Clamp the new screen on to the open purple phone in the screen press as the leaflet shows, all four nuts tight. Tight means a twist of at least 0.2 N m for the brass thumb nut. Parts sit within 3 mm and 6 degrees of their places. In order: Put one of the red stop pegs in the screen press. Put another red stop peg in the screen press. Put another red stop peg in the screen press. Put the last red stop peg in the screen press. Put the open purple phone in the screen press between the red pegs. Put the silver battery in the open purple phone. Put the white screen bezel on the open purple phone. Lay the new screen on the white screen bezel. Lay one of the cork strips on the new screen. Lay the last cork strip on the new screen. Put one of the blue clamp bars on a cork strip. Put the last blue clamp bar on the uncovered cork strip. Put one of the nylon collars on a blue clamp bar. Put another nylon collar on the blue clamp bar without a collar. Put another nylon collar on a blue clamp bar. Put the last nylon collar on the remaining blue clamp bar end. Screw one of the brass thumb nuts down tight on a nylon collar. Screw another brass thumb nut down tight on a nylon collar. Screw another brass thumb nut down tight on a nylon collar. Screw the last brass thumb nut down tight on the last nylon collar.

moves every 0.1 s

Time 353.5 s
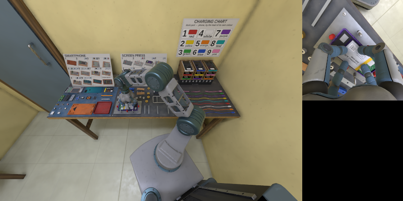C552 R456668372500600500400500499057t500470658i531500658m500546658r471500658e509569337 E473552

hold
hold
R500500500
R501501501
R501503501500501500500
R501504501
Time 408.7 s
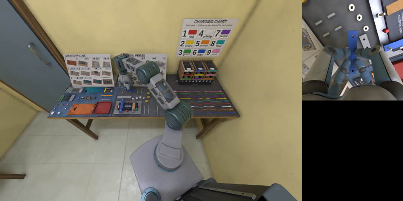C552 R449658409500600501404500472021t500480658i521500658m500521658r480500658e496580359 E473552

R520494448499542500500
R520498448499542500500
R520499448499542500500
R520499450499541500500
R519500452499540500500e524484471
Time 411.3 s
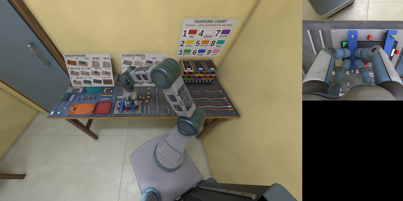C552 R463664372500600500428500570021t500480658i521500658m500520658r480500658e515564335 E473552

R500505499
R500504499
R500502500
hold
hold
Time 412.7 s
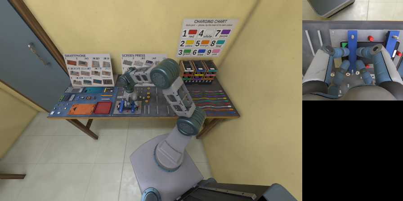C552 R463666372500600500428500570029t500476657i524500657m500524658r476500657e514564336 E473552

R500497500
R500493500
R500490500
R500489500
R500491500
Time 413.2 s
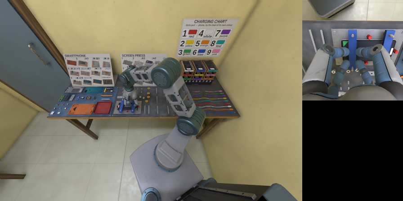C552 R463662372500600500428500570029t500476657i524500657m500524658r476500657e515563335 E473552

R500495500
hold
hold
R505497507500502500500t500505500i495500500m500495500r505500500
R512495516500503500500
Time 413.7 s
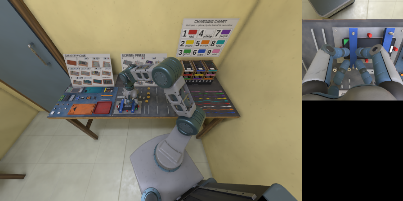C551 R464660373500600500429500570028t500477657i523500657m500523658r477500657e516562335 E473552

R524496531500505500500t500505500
R533500544500506500500t500506498i491500496m500490496r510500496
R537507550500507500500t500501500i499500500m500499500r501500500e513511522
R535513547500507500500e511514523
R524517531e506514518
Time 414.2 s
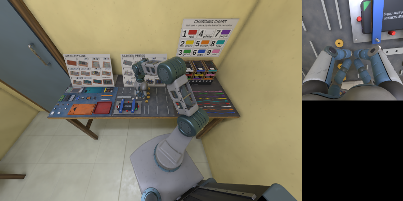C552 R482663396500600499438500578017t500482657i518500657m500518657r482500657e522566345 E473552

R511518515501502500500
R503512505
hold
hold
hold
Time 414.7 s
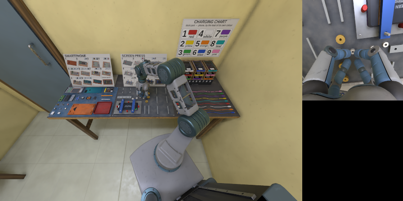C552 R483668398500600500438500579018t500482657i518500657m500518657r482500657e522569348 E473552

R499503499
R499508500
R500514500
R500517501
R500515501
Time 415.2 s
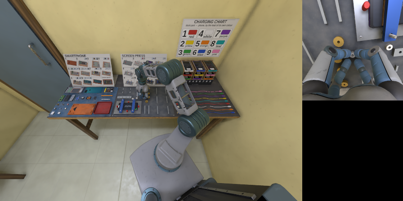C552 R483674399500600500438500579018t500482657i518500657m500519657r482500657e521571349 E473552

R500510500
R500505500
hold
hold
Rt500501499i498500499m500498499r502500499
Rt500503499i496500498m500496498r504500498
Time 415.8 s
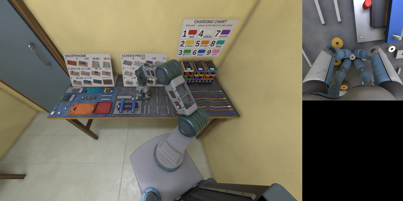C552 R483675399500600500438500579017t500482657i518500657m500518657r482500657e520572350 E473552

hold
Rm500497499r503500499
hold
hold
R500491499
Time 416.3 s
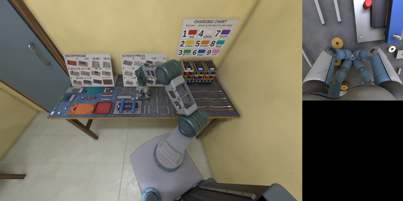C552 R483676399500600500438500579013t500484656i516500656m500516656r484500656e520573350 E473552

R497479498500501500500m500498499
R488465492500505500500
R476459484500509499500
R462468475500514499500
R456484471500517500500e482498488
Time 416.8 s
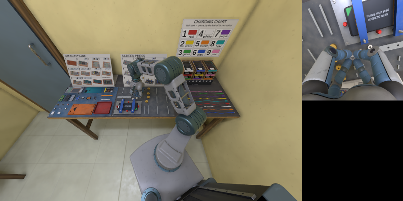C551 R473660392500600501449500586012t500484656i516500656m500515656r484500656e518566344 E473552

R465500477499513500500e483502494
R481508486499507500500e488503499
R492508495500503500500e494504500
hold
hold
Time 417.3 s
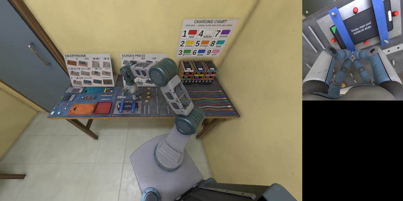C551 R463661385500600500461500592012t500484656i516500656m500515656r484500656e513567342 E473552

hold
hold
R500501500
R499502500
R499503500
R500504500
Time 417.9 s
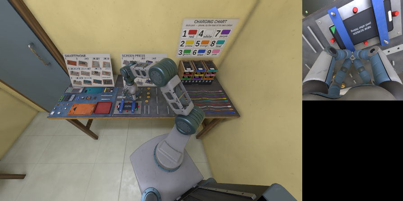C552 R463662385500600500461500592012t500484656i516500656m500515656r484500656e513567342 E473552

R501505500
R500505500
R500505500
R500505499
R500505500
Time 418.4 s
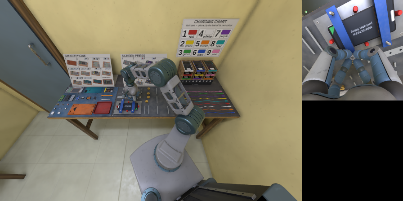C552 R463664385500600500461500592012t500484657i516500656m500515656r484500656e512568342 E473552

R500505500
hold
hold
hold
Ri499500500m500499500
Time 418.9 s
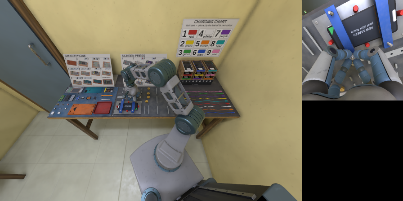C552 R463666385500600500461500592012t500484657i516500656m500515656r484500656e512568343 E473552

Ri501500500m500501500r500500501
Rt500498500i502500500m500502500r498500500
Rt500496500i504500500m500504500r496500500
Ri502500500m500503500
Rt500497501i503500501m500504501r496500501
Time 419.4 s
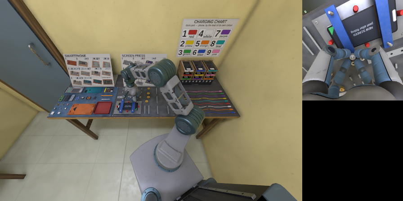C552 R463666385500600500461500592020t500480657i519500656m500519656r480500656e512568343 E473552

Rt500498501i503500501m500503501r497500501
Rt500498501m500503501
Ri502500501r498500500
hold
R500496500t500499500r499500500
R500489500500499500500i501500500
R504484505500492500500
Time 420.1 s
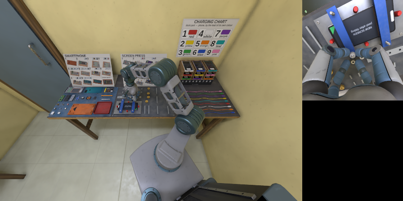C552 R463664385500600500460500592025t500478658i522500657m500522657r478500657e513568342 E473552

R511483513500480500500
R517487521499470500500
R520495523499464500500
R519506523500463500500
R518516522500466500500
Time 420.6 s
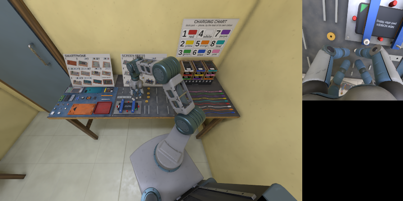C551 R472660396500600500416500554025t500477658i523500657m500522657r478500657e517567346 E473552

R514520517500474500500
R508520509501486500500
R502513502501495500500
R500506500
hold
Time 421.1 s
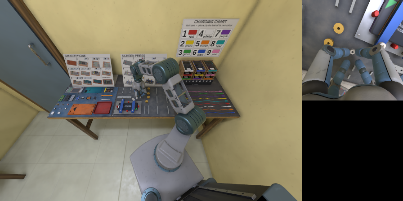C552 R475667400500600500407500537025t500477658i523500657m500522657r478500657e517571350 E473552

hold
hold
R500503500e501506500
R500508500e500508501
R500514500e498507503
R499517500
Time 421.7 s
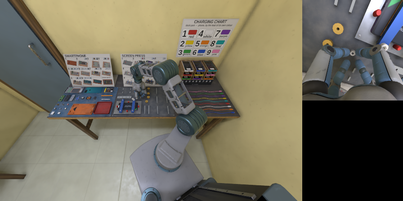C552 R475671400500600500407500537025t500477658i523500657m500522657r478500657e516573351 E473552

R500515500
R500511500
R500505500
hold
hold
Rt500505500i495500500m500496500r504500500
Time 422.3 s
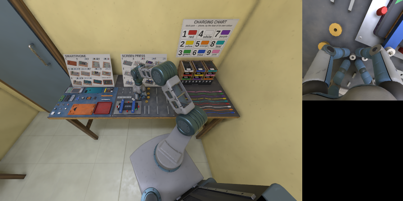C552 R475676400500600500407500537025t500478657i522500657m500522657r478500657e516575352 E473552

hold
Rt500505500m500496500r504500500
Rt500504500i496500500m500496500r504500500
Rt500503499i496500499m500496499r503500499
Rt500504498i495500498m500496498r504500498
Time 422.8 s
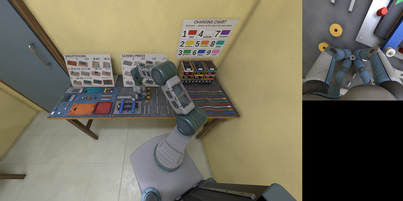C551 R475676400500600500407500537014t500483658i516500657m500516657r483500657e516575352 E473552

Rt500504498i496500498m500496498r504500498
Rr503500499
hold
Rt500502500
hold
hold
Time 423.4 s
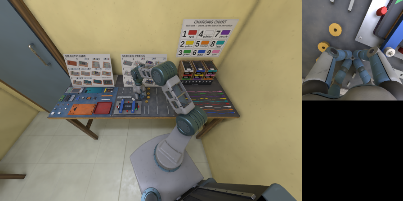C551 R475676400500600500407500537011t500485657i515500656m500515656r484500656e516575352 E473552

hold
R499492500
R495482498
R483469494
R470463488
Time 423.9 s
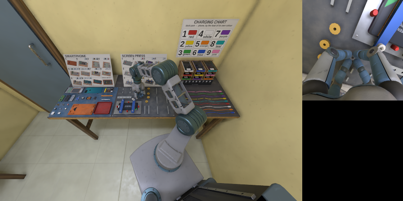C552 R472669399500600500407500537011t500485657i515500656m500515656r484500656e515572350 E473552

R455468482
R445479477
R442491476e467507495
R446499478
R462505484
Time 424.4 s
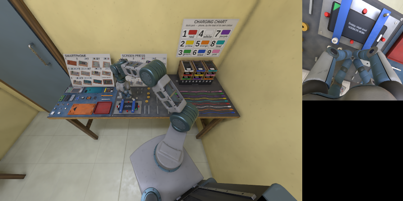C551 R448658389500600500407500537011t500485657i515500656m500515656r484500656e501572346 E473552

R477509491
R491507497
hold
hold
hold
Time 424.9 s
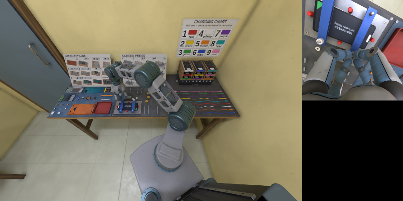C552 R439661385500600500407500538011t500485657i515500656m500515656r484500656e496574346 E473552

R500500499
R500501498
R500503498
R500504500
R500504500
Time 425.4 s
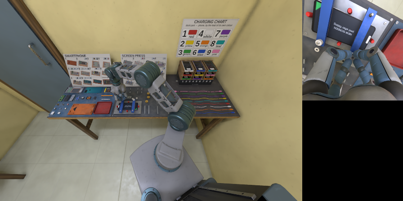C552 R439662385500600500407500537011t500485657i515500656m500515656r484500656e496574346 E473552

R500505500
R500505500
R500505500
R500505500
R500505500
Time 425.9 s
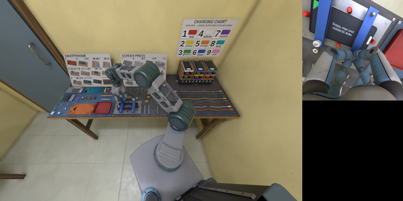C552 R439665385500600500407500537011t500485657i515500656m500515656r484500656e495575347 E473552

R500504500t500503499i498501500m500498500r503501499
hold
hold
hold
Rt500502498i499501499m500498499r502501499
Rt500501499m500499499r501500499
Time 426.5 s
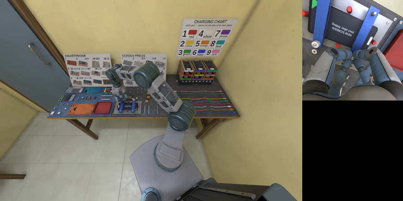C552 R439666385500600500407500537011t500485657i515500657m500516657r485500657e495575347 E473552

Rt500500501i500500501m500500499r501500500
Rt500498501i502500500m500502500r498500500
Rt500496500i504500500m500504500r496500500
Rt500492500i507500500m500506501r493500500
hold
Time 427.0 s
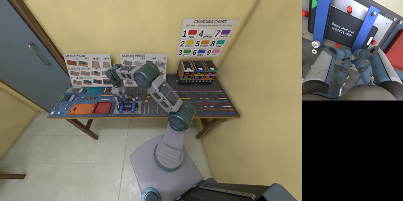C552 R439666385500600500407500537019t500481657i518500657m500519657r481500657e495575347 E473552

Rt500497500r497500501
hold
R500499500
hold
R500497500
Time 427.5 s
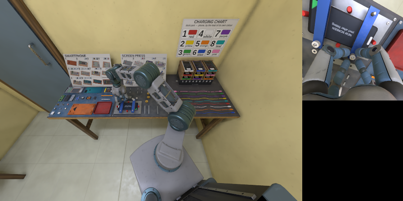C552 R439665385500600500407500537025t500478658i522500657m500522658r478500658e495575347 E473552

R500493500
R500490500
R500489500
R500491500
R500495500
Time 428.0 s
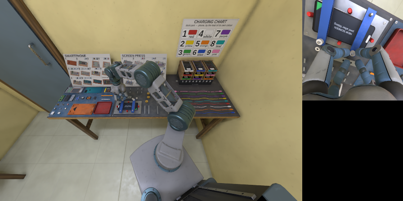C552 R439661385500600500407500537025t500478658i522500657m500522658r478500658e496573346 E473552

hold
hold
R507497503500504500500t500501500i499500500m500498500r501500500
R517495507500509500500t500504498i494500497m500493497r506500497
R535496515500518500500t500501500i499500500m500499500r501500500
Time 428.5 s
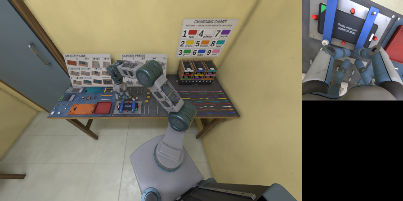C552 R444659387500600500411500546020t500480657i520500656m500519657r480500656e499572346 E473552

R549500521500525500500
R554508524500529500500t500499501i501500501m500502501r499500501e532498505
R550515522500527500500e527503507
R533519515500518499500e515505506
R516518507500508500500e505505506
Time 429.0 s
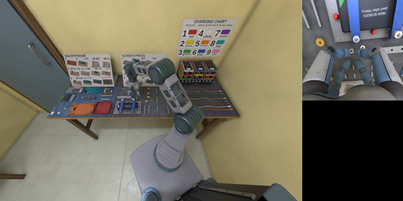C552 R466664397500600500437500577022t500479658i520500657m500520657r480500657e512571349 E473552

R504512502e501505503
R501504500500501500500
hold
hold
R500503501
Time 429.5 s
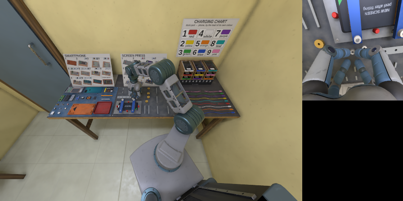C552 R467667397500600500439500579022t500479658i520500657m500520657r480500657e512572349 E473552

R500507501
R499513500
R499517500
R500516500
R500511500
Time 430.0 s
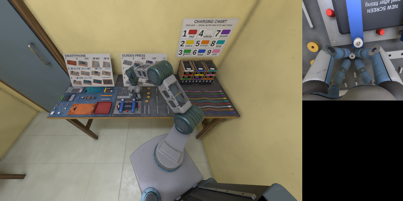C552 R467674397500600500439500579022t500479658i520500657m500520657r480500657e511575351 E473552

hold
R500501500
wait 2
Rt500505500i496500500m500495500r505500500
hold
Ri496500500m500496500
Rt500504498i496500498m500495498r504500498
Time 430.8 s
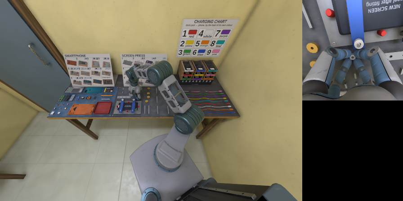C551 R467675397500600500439500579015t500483658i517500657m500516658r483500657e511575352 E473552

Ri496500498r504500498
Ri496500498m500495498r505500498
Rr504500499
hold
hold
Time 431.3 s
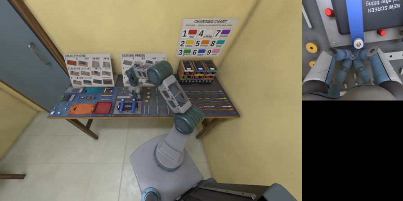C552 R467675398500600500439500579012t500484657i516500657m500515657r485500657e511575351 E473552

R500492500
R500481500
R500464500t500502500
R500454496t500501500r501500499
R498465478t500498501i502500502m500503501r497500501
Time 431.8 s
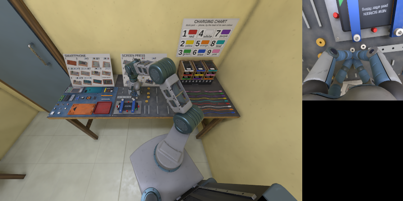C552 R467662397499600500439499579007t500486656i513500655m500512656r488500656e513569348 E473552

R498486476t500498501
hold
R500501499
hold
hold
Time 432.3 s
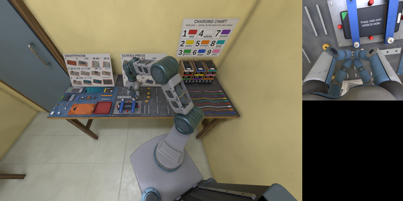C552 R467658391500600500439500579011t500484657i515500657m500515657r485500657e515566344 E473552

R501500506t500497500i503500500m500504500r496500500
R501503511
R501512515
R501521515
R501521510
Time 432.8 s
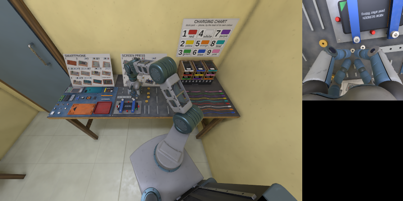C552 R467663396500600500439500579018t500482657i518500657m500519657r481500657e513569348 E473552

R501516504
R500508500
hold
hold
hold
R500503500
